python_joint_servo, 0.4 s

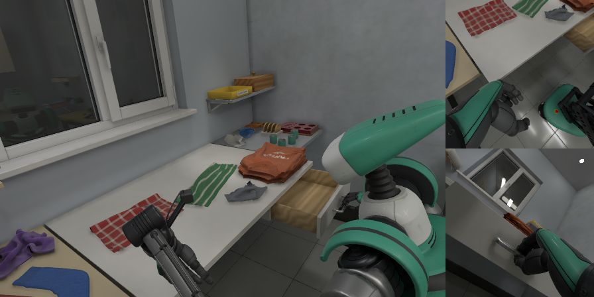R joints -19 -9 59 118 126 -56 -96, 333 -462 690, 85 0 -53, 53 2 84, 0, tips 15 42 123, 21 53 124, 5 50 124, -13 56 121, -28 58 110. L joints 80 83 -28 94 114 -114 16, 420 400 949, -58 -28 -77, -81 29 50, 40, tips 15 -20 124, 21 -75 126, 4 -74 125, -13 -75 122, -28 -77 109. Torso joints 85. Base. Camera 47 728 1442, 60 -72 -35, -78 -61 -9
right.servo_j([-0.325, -0.154, 1.027, 2.056, 2.196, -0.975, -1.678])
right.gripper.move(0.000)
right.move_thumb(0.015, 0.042, 0.123)
right.move_index(0.021, 0.053, 0.124)
right.move_middle(0.005, 0.050, 0.124)
right.move_ring(-0.013, 0.056, 0.121)
right.move_little(-0.028, 0.058, 0.110)
left.servo_j([1.400, 1.452, -0.484, 1.634, 1.986, -1.992, 0.274])
left.gripper.move(0.040)
left.move_thumb(0.015, -0.020, 0.124)
left.move_index(0.021, -0.075, 0.126)
left.move_middle(0.004, -0.074, 0.125)
left.move_ring(-0.013, -0.075, 0.122)
left.move_little(-0.028, -0.077, 0.109)
torso.move(0.085)
base.move(0.000, 0.000, 0.000)

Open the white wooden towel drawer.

right.servo_j([-0.375, -0.153, 1.025, 2.066, 2.257, -0.973, -1.702])
right.move_thumb(0.018, 0.067, 0.111)
right.move_index(0.020, 0.041, 0.119)
right.move_middle(0.005, 0.043, 0.121)
right.move_ring(-0.012, 0.054, 0.120)
right.move_little(-0.028, 0.056, 0.109)
left.servo_j([1.401, 1.455, -0.483, 1.635, 1.988, -1.992, 0.273])
left.move_thumb(0.015, -0.019, 0.124)
left.move_little(-0.027, -0.076, 0.109)
